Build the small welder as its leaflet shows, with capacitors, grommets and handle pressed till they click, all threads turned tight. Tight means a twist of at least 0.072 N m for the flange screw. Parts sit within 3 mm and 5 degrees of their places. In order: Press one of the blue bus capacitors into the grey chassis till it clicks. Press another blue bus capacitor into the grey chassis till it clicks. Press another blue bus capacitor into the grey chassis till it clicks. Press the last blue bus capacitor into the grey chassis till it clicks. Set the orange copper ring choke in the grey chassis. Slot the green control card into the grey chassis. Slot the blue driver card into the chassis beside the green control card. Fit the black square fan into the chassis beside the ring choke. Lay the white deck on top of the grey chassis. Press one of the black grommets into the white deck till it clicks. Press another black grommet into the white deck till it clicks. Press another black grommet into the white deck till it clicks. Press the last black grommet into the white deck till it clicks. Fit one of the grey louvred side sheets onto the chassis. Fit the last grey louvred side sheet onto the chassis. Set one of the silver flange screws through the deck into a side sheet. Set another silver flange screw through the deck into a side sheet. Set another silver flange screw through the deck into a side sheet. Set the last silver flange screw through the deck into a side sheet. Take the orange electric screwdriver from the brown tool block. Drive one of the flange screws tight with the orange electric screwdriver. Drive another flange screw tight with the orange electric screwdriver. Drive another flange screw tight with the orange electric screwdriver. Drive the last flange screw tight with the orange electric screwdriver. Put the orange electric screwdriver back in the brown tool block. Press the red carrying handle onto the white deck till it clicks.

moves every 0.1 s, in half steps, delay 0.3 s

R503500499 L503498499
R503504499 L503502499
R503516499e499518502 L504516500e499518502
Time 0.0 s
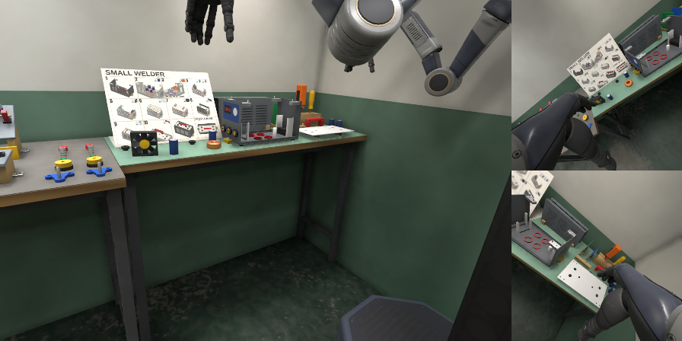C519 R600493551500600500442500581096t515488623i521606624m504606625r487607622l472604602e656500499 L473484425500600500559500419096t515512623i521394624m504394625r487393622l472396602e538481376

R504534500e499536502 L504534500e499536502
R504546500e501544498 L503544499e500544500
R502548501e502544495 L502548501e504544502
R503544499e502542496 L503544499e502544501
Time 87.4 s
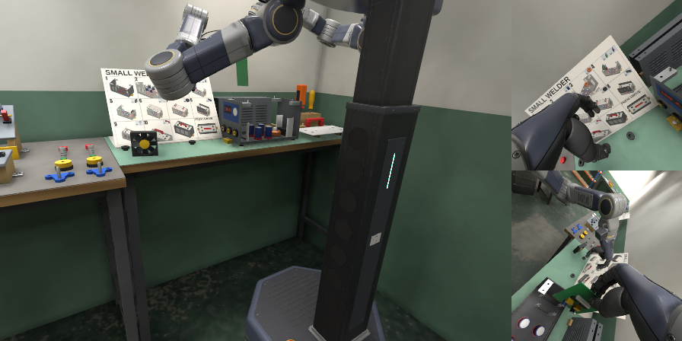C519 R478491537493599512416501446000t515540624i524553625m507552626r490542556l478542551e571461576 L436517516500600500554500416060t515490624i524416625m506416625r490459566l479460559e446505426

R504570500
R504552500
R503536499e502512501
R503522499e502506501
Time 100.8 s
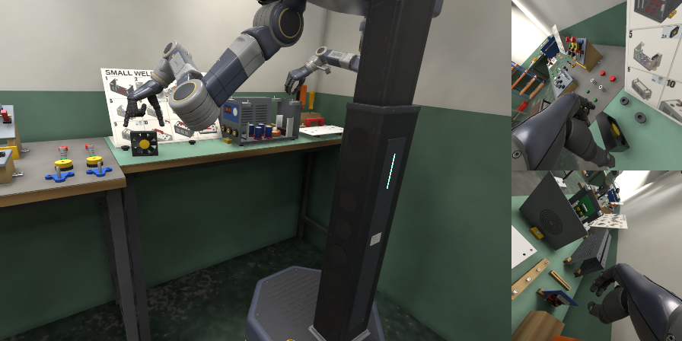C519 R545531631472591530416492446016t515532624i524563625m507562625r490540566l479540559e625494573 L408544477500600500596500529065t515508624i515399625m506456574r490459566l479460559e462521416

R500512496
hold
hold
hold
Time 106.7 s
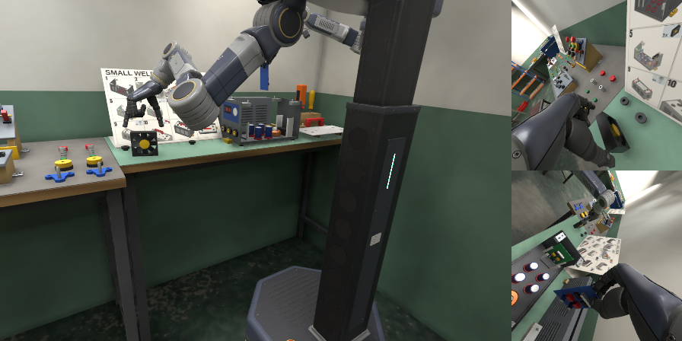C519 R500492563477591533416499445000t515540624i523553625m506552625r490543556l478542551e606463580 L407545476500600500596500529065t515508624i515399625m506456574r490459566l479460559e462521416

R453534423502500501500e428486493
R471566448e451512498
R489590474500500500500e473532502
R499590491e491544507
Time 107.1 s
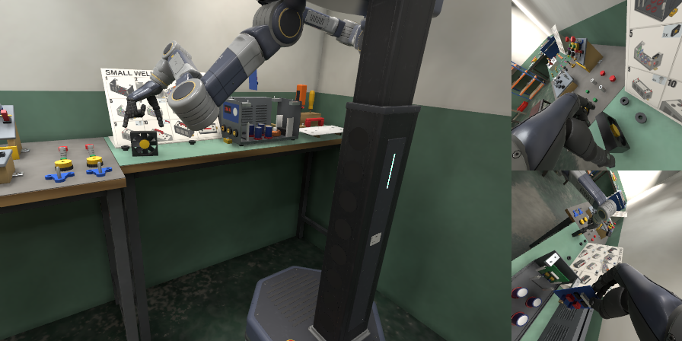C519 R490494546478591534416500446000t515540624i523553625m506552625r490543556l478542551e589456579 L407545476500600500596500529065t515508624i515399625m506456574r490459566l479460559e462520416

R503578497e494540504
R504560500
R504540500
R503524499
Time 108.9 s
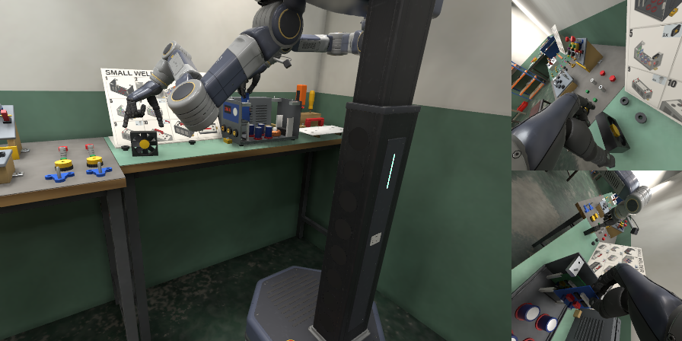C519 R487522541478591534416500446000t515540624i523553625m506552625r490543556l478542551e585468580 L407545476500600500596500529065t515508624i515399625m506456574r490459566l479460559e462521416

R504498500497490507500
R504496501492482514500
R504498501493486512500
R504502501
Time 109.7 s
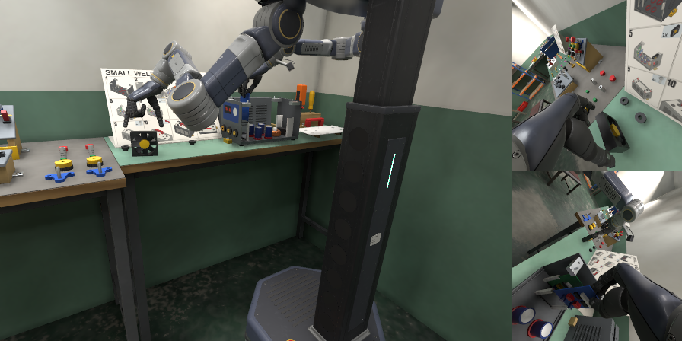C519 R486522542468591528422492438000t515540624i523553625m506552625r490543556l478542551e590473581 L407544477500600500596500529065t515508624i515399625m506456574r490459566l479460559e462521416

hold
hold
hold
R501502496
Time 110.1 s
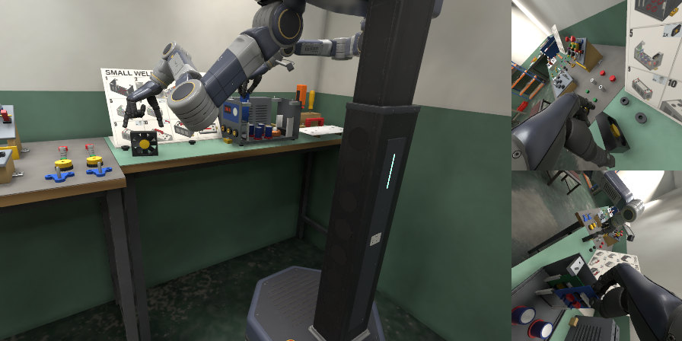C519 R486523542468591528422492438000t515540624i523553625m506552625r490543556l478542551e590473581 L407545476500600500596500529065t515508624i515399625m506456574r490459566l479460559e462521416

R501506496502500501500e498496499
R503508497
R505508498
R503510497
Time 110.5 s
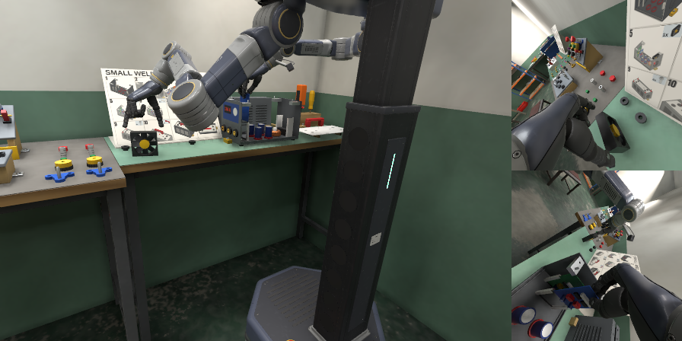C519 R486523541468591528422492438000t515540624i523553625m506552625r490543556l478542551e590473581 L407545476500600500596500529065t515508624i515399625m506456574r490459566l479460559e462521416

R503510499
R502510501
R502508501
R503506499
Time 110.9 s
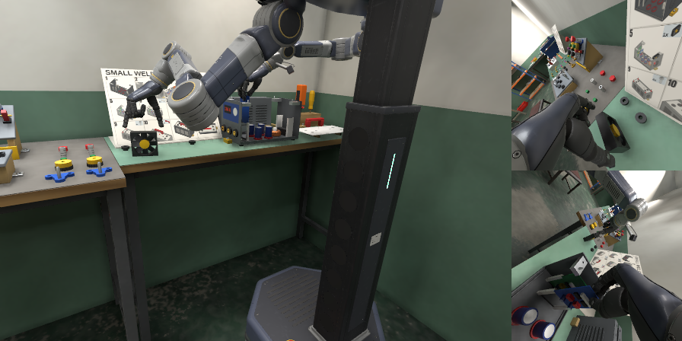C519 R486525541468590529422492438000t515540624i523553625m506552625r490543556l478542551e590474581 L407545476500600500596500529065t515508624i515399625m506456574r490459566l479460559e462521416

hold
R504500500
R504500500
hold
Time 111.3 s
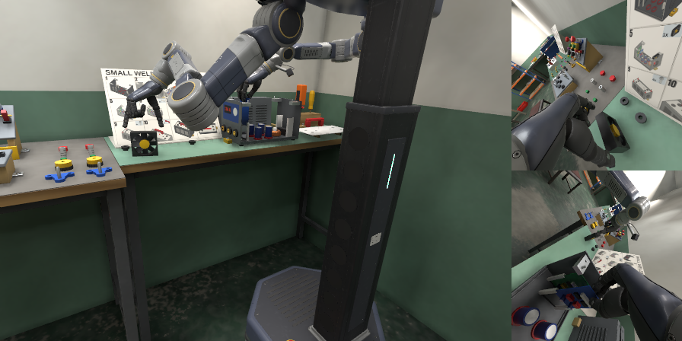C519 R486527541468590529422492438000t515540624i523553625m506552625r490543556l478542551e590475581 L407545476500600500596500529065t515508624i515399625m506456574r490459566l479460559e462521416

hold
R503498499
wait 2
R503510499 Le504494500
R503522499
R503526499
R503528499
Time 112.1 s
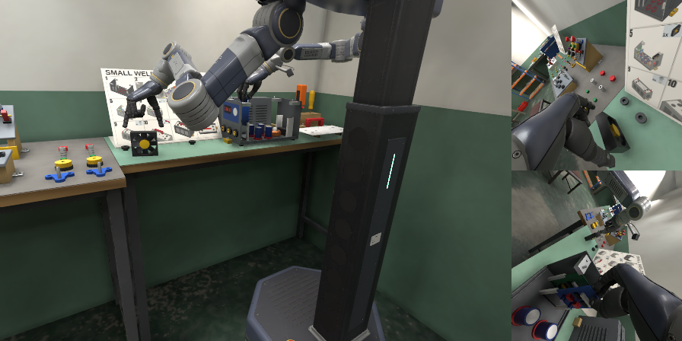C519 R486528541468590529422492438000t515540624i523553625m506552625r490543556l478542551e590475581 L407545476500600500596500529065t515508624i515399625m506456574r490459566l479460559e462520416

R503526499
R503524499
R504520500499500502500
R504518500499498504500t500510496i499496498m499493496
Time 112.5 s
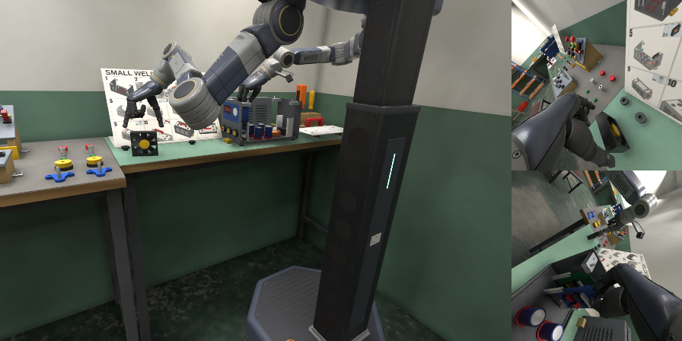C519 R486534541468590529422492438000t515540624i523553625m506552625r490543556l478542551e590480581 L407545476500600500596500529065t515508624i515399625m506456574r490459566l479460559e462520416

R504516500498500506500
R504514500
R503508497499500502500
hold
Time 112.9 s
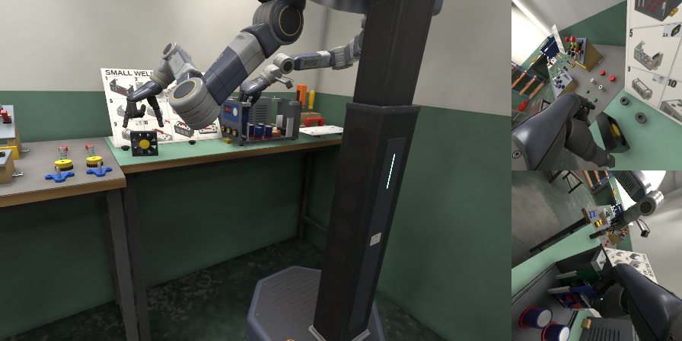C519 R486539541467590528422491438000t515540624i523553625m506552625r490543556l478542551e591484580 L407545476500600500596500529065t515508624i515399625m506456574r490459566l479460559e462520416

hold
hold
Rt500505498i500498499m500497498
Rt500499500i500499500m500499500
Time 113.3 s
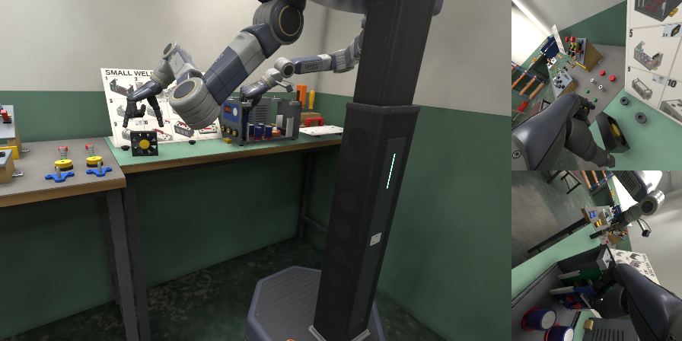C519 R487540541466590528422489438000t515539624i523553625m506552625r490543556l478542551e592485580 L407545476500600500596500529065t515508624i515399625m506456574r490459566l479460559e462520416

Rt500499500i500502500m500502500
Rt500498500i500503500m500503500
Rt500498500i500504500m500503500
Rt500498500m500502500
Ri500502500m500504500r500499502l500499501
Rr500498506l501498505
Ri500501500r500498504l500499504
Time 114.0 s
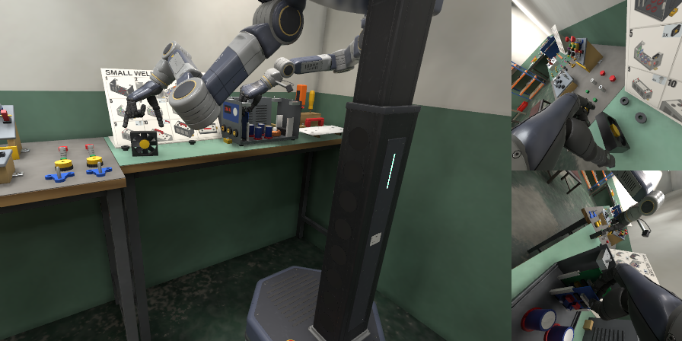C519 R487540541466590528422489438004t514537624i523556625m506555625r490543556l478542551e592485580 L407545476500600500596500529065t515508624i515399625m506456574r490459566l479460559e462520416

Rt500499500r500497504l500500505
Rr500498504l500499504
Rl501499504
hold
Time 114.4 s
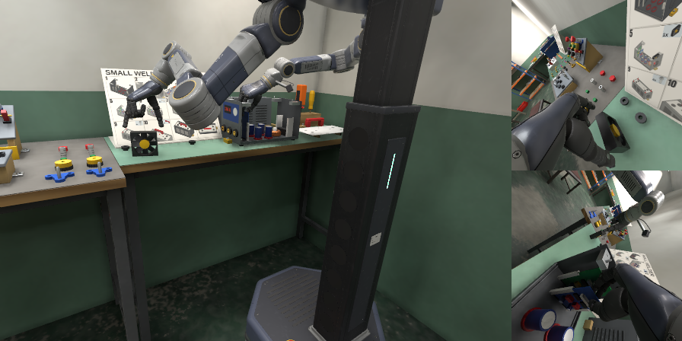C519 R487540541466590528422489438008t515536624i523558625m506559625r490541560l478540555e592485580 L407545476500600500596500529065t515508624i515399625m506456574r490459566l479460559e462520416

Rr500500502 L503510499
Rl500500501 L502530501
Rr500501501 L502540501
Rr500501501 L503538499
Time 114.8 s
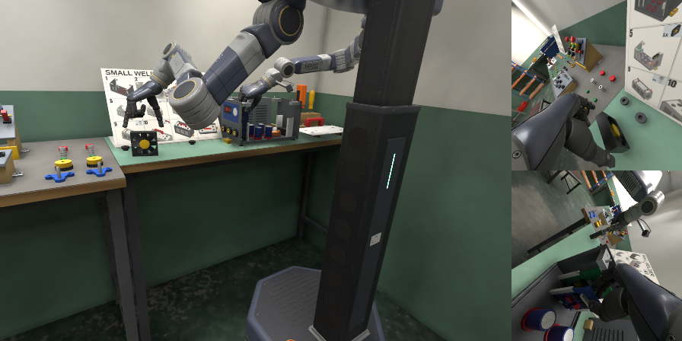C519 R487540541466590528422489438009t514535624i523558625m506559625r490539564l479539559e592485580 L407545476500600500596500529065t515508624i515399625m506456574r490459566l479460559e463520416

L503526499
L503512499
hold
hold
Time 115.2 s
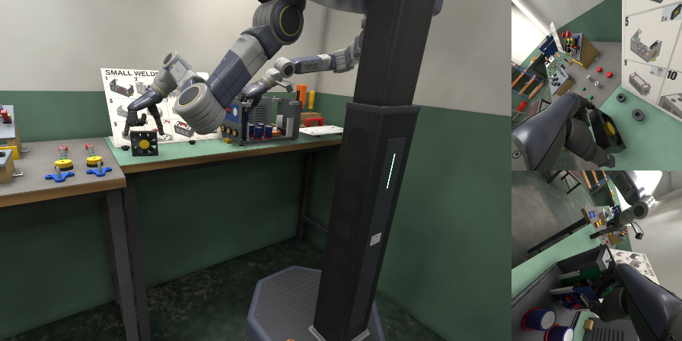C519 R487540541466590528422489438009t514535624i523558625m506559625r490540566l478539560e592485580 L407554477500600500596500529065t515508624i515399625m506456574r490459566l479460559e467524416

Lt500494500i500505500
hold
Lt500494500i500505500
Lt500495500i500505500
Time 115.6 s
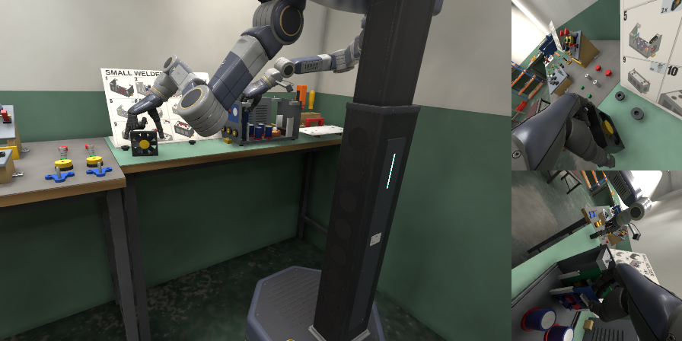C519 R487540541466590528422489438009t514535624i523558625m506559625r490540566l478539560e592485580 L407554476500600500596500529063t515506624i515400625m506456574r490459566l479460559e467524416

Lt500494500i500505500
Lt500494500i500505500
Lt500497500i500502500
Lt500493501i500507501m500500498r500500498l500500499
Lt501489501i501511501m500500497r500500497l500500497
Lt500489501m500500497l501500497
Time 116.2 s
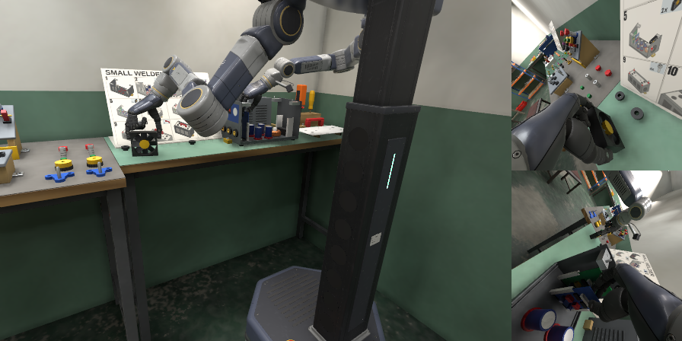C519 R486540541466590528422489438009t514535624i523558625m506559625r490540566l478539560e592485580 L407554476500600500596500529052t515499624i515407625m506456574r490459566l479460559e467524416

Lt500488501i501512501m500500497r500500497
Lt500489500m500500497r500500497l501499498
Lm500500497l500500498
Lm500500497r500500497l500500498
Lm500500497l500500498
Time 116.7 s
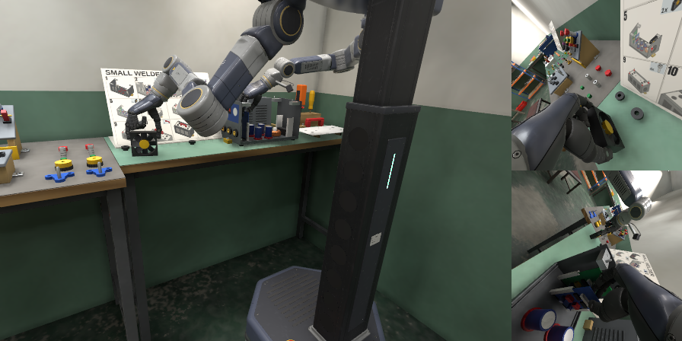C519 R487540541466590528422489438009t514535624i523558625m506559625r490540566l478539560e592485580 L407554476500600500596500529051t515498625i515407625m506456571r490460563l479460556e467524416

Lm500500497r500499497l500499498
hold
Lt501488501m500500497r500499497l500499498
hold
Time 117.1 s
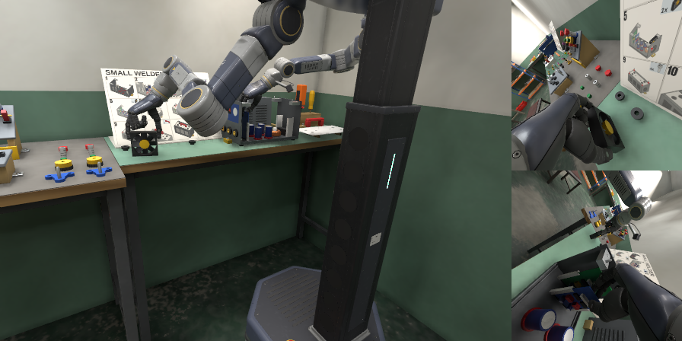C519 R487540541466590528422489438009t514535624i523558625m506559625r490540566l478539560e592485580 L407554476500600500596500529051t515498624i515408625m506456566r490459559l478459553e467524416

L504496501
Lm500499499r500499499l500499499
hold
hold
R509480495 Lt501481499i501518500m500500501l501500501
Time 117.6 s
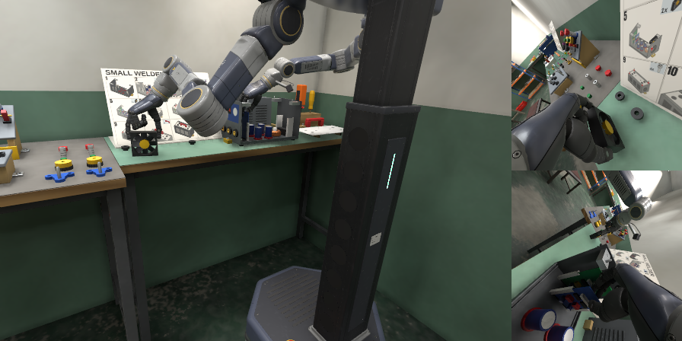C519 R487540541466590528422489438009t514535624i523558625m506559625r490540566l478539560e592485580 L407554477500600500596500529051t515498625i515408625m506456563r490459557l478459551e467524416

R514458491e507474505 L504496500t501472498i501527499
R514440493497506501500e506464507 L513484510502504501500t501471498i501528499r500499500e492492499
R509426493496512500500e502462505 L528474522502510501500i501529498m500500499
R506410496492522499500e496458505 L549474543499520502500
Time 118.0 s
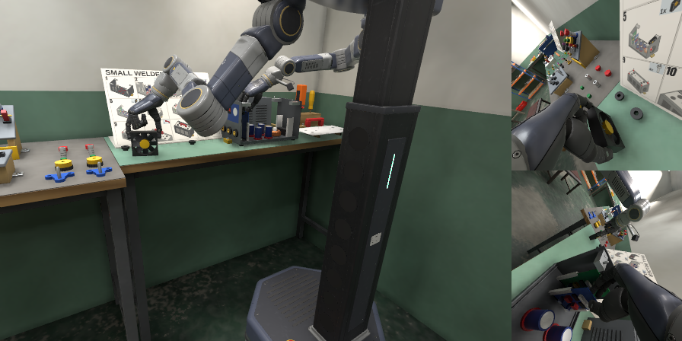C519 R488536540465590528422489438009t514535624i523558625m506559625r490540566l478539560e593483581 L407554477500600500596500529050t515497624i515408625m506455564r490458556l478458551e467524416

R503400499490530498500 L568482562500530500500l500500499e488502519
R509402506490532498500 L574486568500532500500e488500523
R517410511489534500500 L576486569500532500500e486500529
R530434523489536500500 L576486569500532500500e482502534
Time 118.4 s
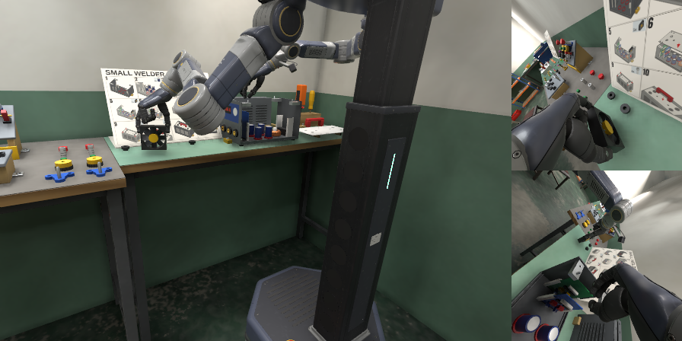C519 R489514540471592528412486455009t514535624i523558625m506559625r490540566l478539560e592473581 L419549488500600500599500512050t515497625i514409625m506455563r490457556l478458551e464523418

R542456534489534500500 L576486569500534500500e478500539
R556480544490534498500 L576486569500534500500e478498545
R568496551490534498500 L576486569500532500500e477498553
R572506557489536500500 L574486568500532500500e477496558
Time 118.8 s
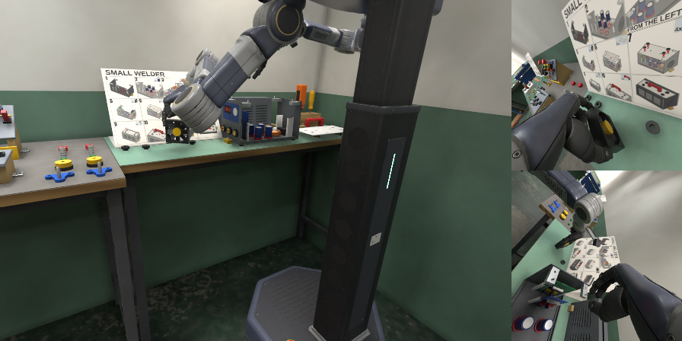C519 R495502544478594527404483477009t514535624i523558625m506559625r490540566l478539560e596465581 L434547501500600500599500489050t515497625i514409625m506455563r490457556l478458551e461523425

R574512558489536500500 L573488566501532498500e478496560
R574512558490534498500 L568502562501530498500e487500553
R574510558490534498500 L557518551500524500500e497504540
R574512558488534497500 L532530528502514501500e507508514
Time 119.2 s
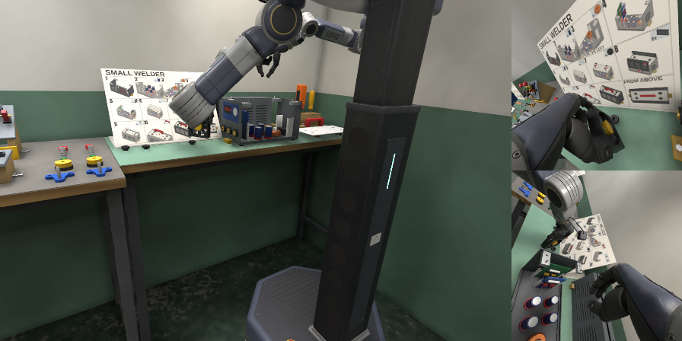C519 R510503557485596523402483506009t514535624i523558625m506559625r490540566l478539560e614466580 L450544517500600500594500465050t515497625i514409625m506455563r490457556l478458551e456522437

R574512558488534497500 L510536506e510510491
R574512558490536498500 L501528498
R574512558490536498500 L499518497
R574512558490534498500 L501510498t500471498i503528499m500499500
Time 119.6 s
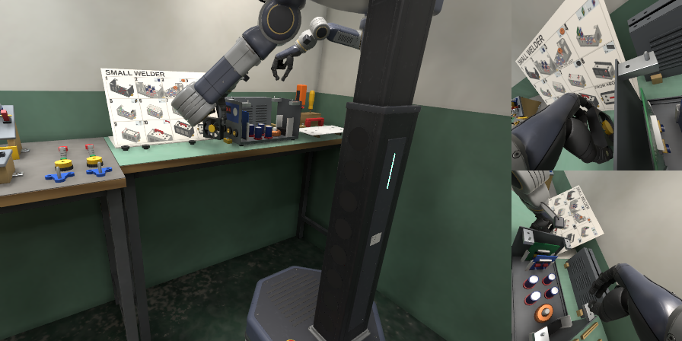C519 R527506570492598518406486533009t514535624i523558625m506559625r490540566l478539560e631470573 L458550524499600500589500454050t515497625i514409625m506455563r490457556l478458551e456524441

R574512558490534498500 L501508498
R573512559490534498500e545508462
R573512559490534498500e538502464 L499502497
R574512558490536498500e538504465
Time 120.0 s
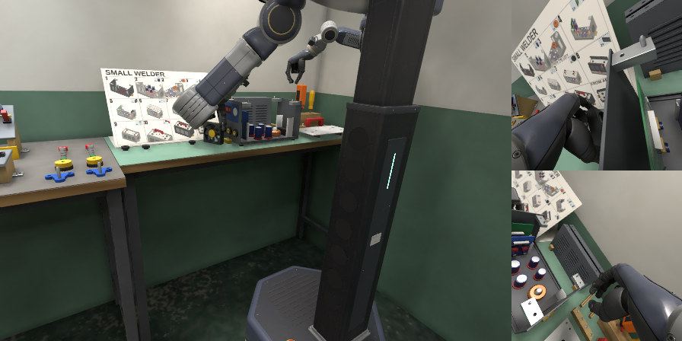C519 R544509583496599511419491557009t514535624i523558625m506559625r490540566l478539560e645474564 L458553524500600500589500454051t514497624i515409626m506455563r490457556l478458551e458525440

R573512555490534498500e527506470
R562514549492530499500e517506479
R547518538494524500500e513504484
R527520519496512499500
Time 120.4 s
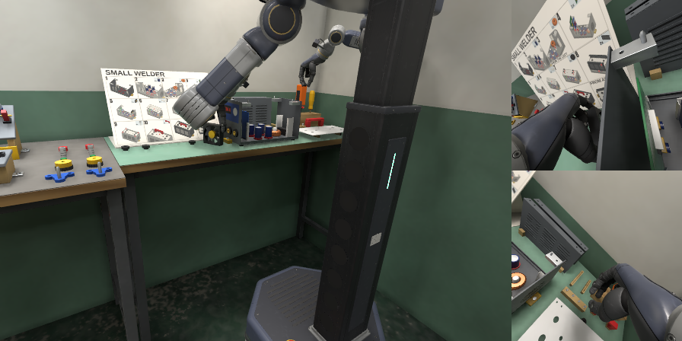C519 R560512596499600503437497577009t514535624i523558625m506559625r490540566l478539560e653476556 L457554524500600500589500454051t514497624i516409626m506455563r490457556l478458551e458525440

R509516504
R500510496 Lt503472498i501528498
hold
R499498497 L501498498
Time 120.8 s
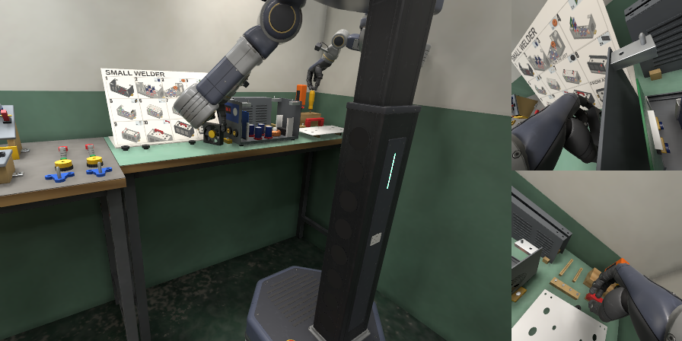C519 R567516601500600500446500584009t514535624i523558625m506559625r490540566l478539560e655477553 L457554524500600500589500454051t514497624i516408626m506455563r490457556l478458551e458524439

hold
hold
hold
hold
R499500497 L500500496
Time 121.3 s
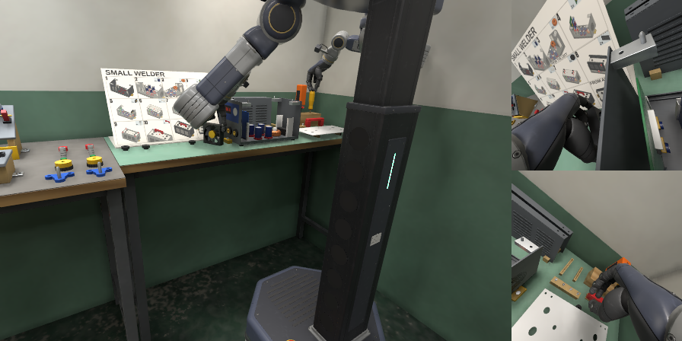C519 R567516601500600500445500584009t514535624i523558625m506559625r490540566l478539560e655477553 L457554524500600500589501454051t515497624i515409625m506455563r490457556l478458551e458524439

hold
R500498496
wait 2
Lt501478499i501521500
Lt500493500i500507500
Lt500501500i500499500
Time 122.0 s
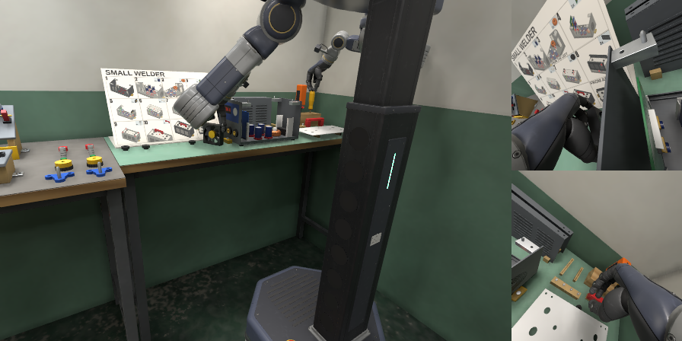C519 R567516601500600500445500584009t514535624i523558625m506559625r490540566l478539560e655477554 L457554524500600500589500454052t515499624i515407625m506455563r490457556l478458551e458524439

Lt500502500i500498500
Lt500503500i500497500
Lt500504500i500497500
Lt500509500i500491500m500501505r500502503l500502504
Lm500502507r500503504l500501503
Li500495500m500502507r500502507l501502506
Lm500500506l500501503
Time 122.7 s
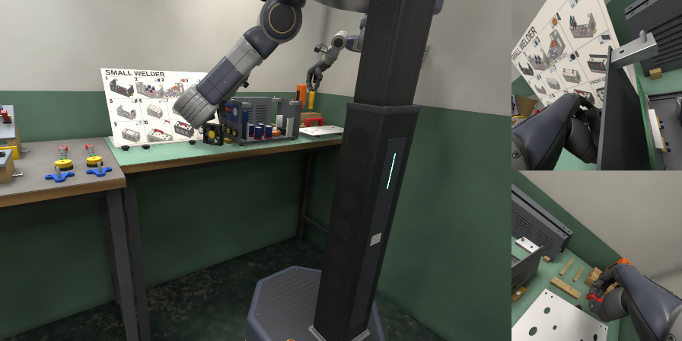C519 R567516601500600500445500584009t514535624i523558625m506559625r490540566l478539560e655477554 L457554524500600500589500454064t515507624i515400625m506455565r490458558l478459552e458524439

Lm500500505r500500504l500500503
Ll500500502
Lr500500502
Lr500500502
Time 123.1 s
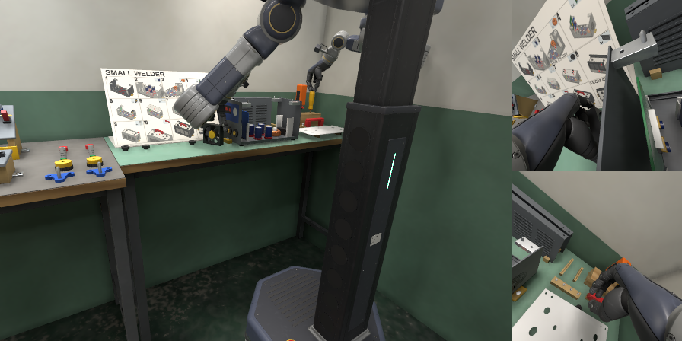C519 R567516601500600500445500584009t514535624i523558625m506559625r490540566l478539560e655477554 L457554524500600500589501454067t515509624i515397625m506456573r490460564l478460557e458524439

Ll500500501
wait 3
Ll501501501
hold
hold
L497498492512500492500t500499500i500501500
L494494487525502486500
L493492484532502485500
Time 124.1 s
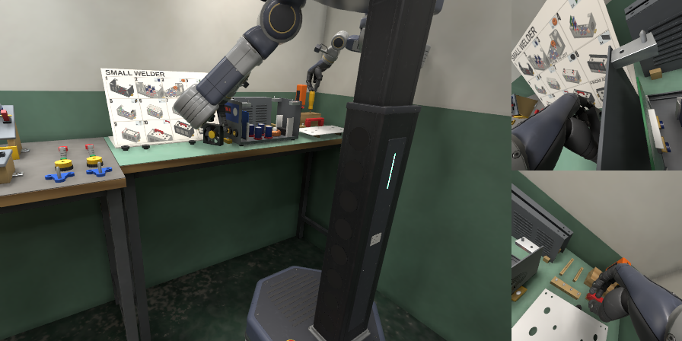C519 R567516601500600500445500584009t514535624i523558625m506559625r490540566l478539560e655477554 L457554524500600500589501454067t515509624i515397625m506457574r490460566l479461560e458524439

L493492484533502483500
L493494486531502482500
L494494487530502484500
L494494487530502484500e536492437
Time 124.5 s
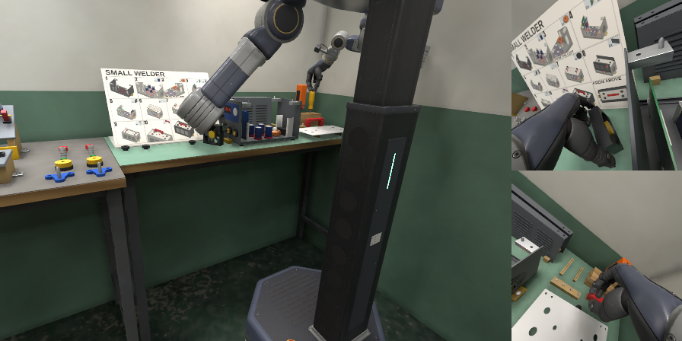C519 R567516601500600500445500584009t514535624i523558625m506559625r490540566l478539560e655477553 L457553522510598519589500454065t515508624i515398625m506457574r490460566l479461560e466526423

L494494487530500484500e521476437
L494494487532500485500e508458436
L493494486530502484500e500448440
L494496489527502485500e487442452
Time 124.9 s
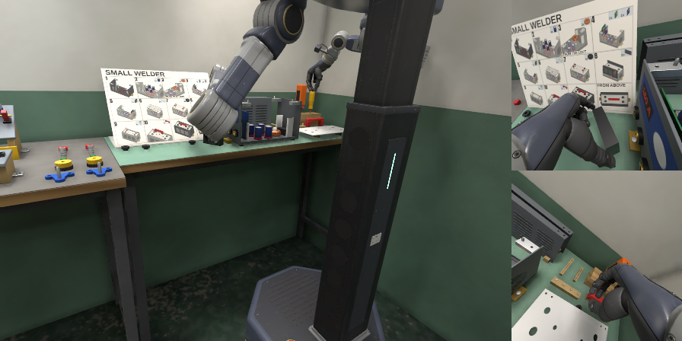C519 R567517601500600500445500584009t514535624i523558625m506559625r490540566l478539560e655478554 L456551521522589540588500452065t515508624i515398625m506457574r490460566l479461560e474524409

L495496491522500487500e476440462
L497496492516500491500e481456477
L500498496510502496500
hold
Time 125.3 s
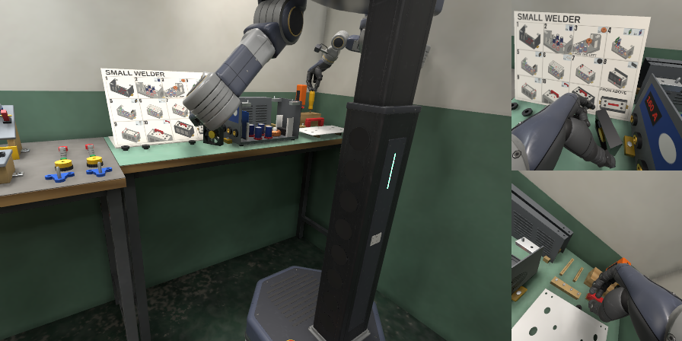C519 R567516601500600500445500584009t514535624i523558625m506559625r490540566l478539560e655478554 L455550519532575558588500452065t515508624i515398625m506457574r490460566l479461560e472511398

L501498498
hold
hold
hold
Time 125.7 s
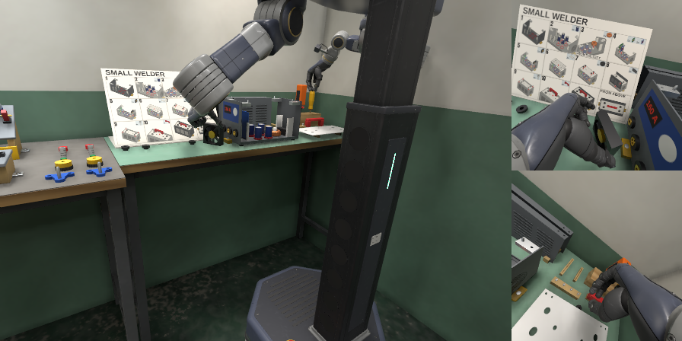C519 R567516601500600500445500584009t514535624i523558625m506559625r490540566l478539560e655478554 L454549519534571562587500451065t515508624i515398625m506457574r490460566l479461560e471508396

L506516507500498500500e505516509
L512534513500496500500e510532517
L512536513e512532518
L508528512e505522515
L504516506e501510509
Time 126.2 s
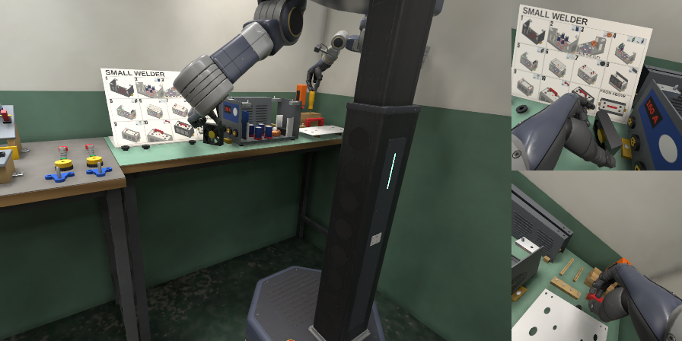C519 R567516601500600500445500584009t514535624i523558625m506559625r490540566l478539560e655478554 L455552520534571562588500452065t515508624i515398625m506457574r490460566l479461560e472511398

Le499502504
hold
Lt500494501i500507501
L501500498i500508501
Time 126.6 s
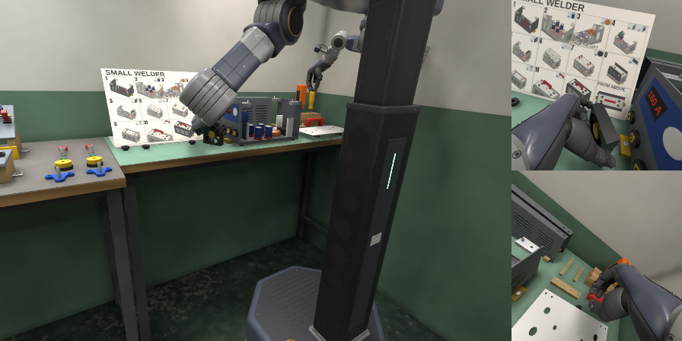C519 R567516601500600500445500584009t514535624i523558625m506559625r490540566l478539560e655478554 L457557522533571563588500453065t515508624i515398625m506457574r490460566l479461560e472514400

Lt500494500
Lt500496500i500504500
Lt500497500i500504500
Lt500496500i500499500
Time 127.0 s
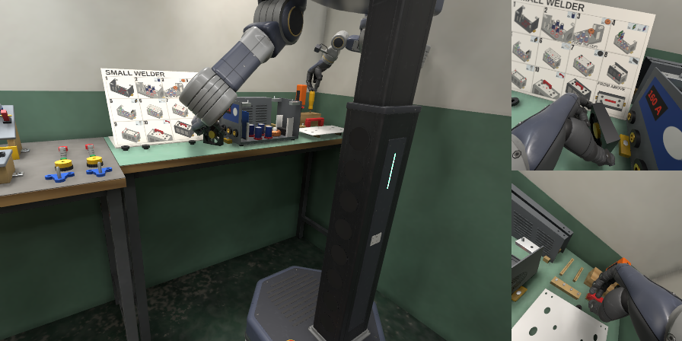C519 R567516601500600500445500584009t514535624i523558625m506559625r490540566l478539560e655478554 L456557522533571562588500453057t515503625i515405626m506457574r490460566l479461560e472514400

Lt499500500i500501500
Lt500496501i500505501m500500499r500500499l500500499
Lt500492501i500511501m500500497r500500497l500500497
Lt501490501i501511501l501500497
Lm500500497r500500497
Lt500490500m500500497r500500497l501499497
